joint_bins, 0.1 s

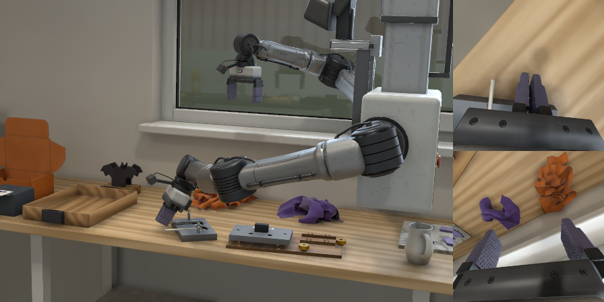R joints 124 52 -105 89 -70 102 -32, 528 -347 389, 1 0 -100, 93 -36 1, 94. L joints 71 -5 -83 49 -139 84 91, 674 -31 37, 41 27 -87, 56 -83 0, 5. Torso joints 425. Base. Camera -89 1671 577, 31 -93 -17, -95 -32 3

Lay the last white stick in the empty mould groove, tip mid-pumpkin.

128 128 128 128 128 128 128 255 128 128 128 128 128 128 128 0 128 128 128 128
